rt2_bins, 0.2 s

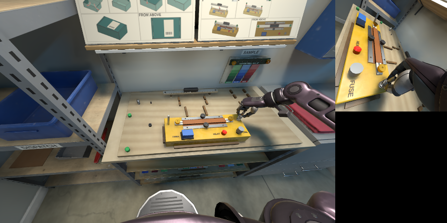R 453 -395 123, 0 0 -100, 64 77 0, 6, tips 13 26 104, 13 52 105, 6 38 54, -8 35 48, -18 34 44. Base. Camera 129 -9 545, 66 -4 -75, -7 -100 0

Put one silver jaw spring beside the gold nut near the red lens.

0 128 128 128 128 128 128 255 129 126 129 128 129 129 128 128 128 128 128 128 128 128 128 128 128 128
